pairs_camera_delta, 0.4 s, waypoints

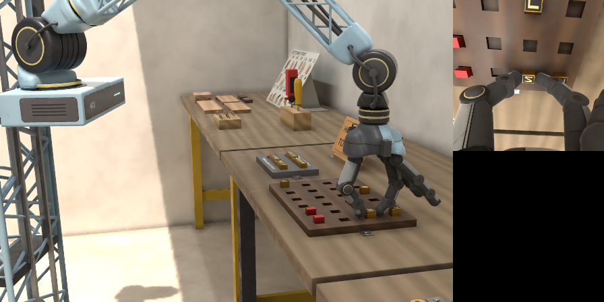R 296 114 1111, 3 97 23, 98 -7 18, 19, tips 0 -22 176, 30 125 157, 0 20 178, -30 124 157. Camera 402, -3 -97 -23

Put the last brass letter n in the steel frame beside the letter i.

position x=+0 y=+0 z=+0 grip=-19 thumb thumb_x=+0 thumb_y=+9 thumb_z=-3 index index_x=+0 index_y=-8 index_z=+7 middle middle_x=+0 middle_y=-13 middle_z=-4 ring ring_x=+0 ring_y=-7 ring_z=+6
